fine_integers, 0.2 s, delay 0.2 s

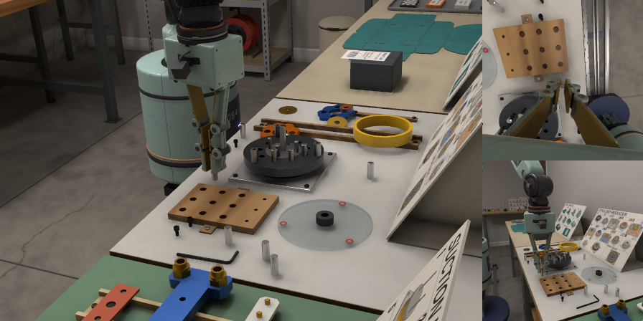R 391 -607 873, 0 0 -100, -97 26 0, 10. Base. Camera 934 -1604 1413, -39 81 -43, 91 41 -6
39064,-60656,87259,19125,-24898,-19,1015,0,0,0

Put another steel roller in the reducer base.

39745,-60134,94948,19234,-24816,29,0,1,-12,0
